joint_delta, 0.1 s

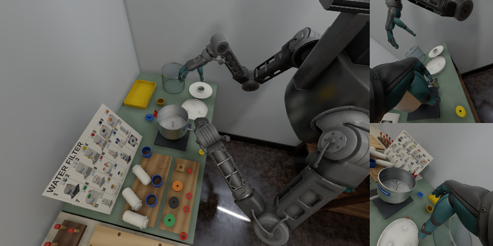R joints 19 14 -9 126 22 -98 3, 508 -173 1039, 7 3 -100, 94 34 8, 96, tips 15 -12 123, 21 106 124, 4 106 125, -13 107 122. L joints 15 34 -30 121 63 -74 -30, 407 72 934, 3 -11 -99, -24 96 -12, 34, tips 15 -12 125, 15 -79 126, 7 -43 74, -10 -40 66. Torso joints 392. Base. Camera 434 517 1638, 8 -56 -82, -98 -19 3

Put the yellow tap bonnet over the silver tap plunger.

R521499489478500469505500t500500500r500500500 L420543519491515568430498t500498500i500502500m500500500r500500500 B500500500
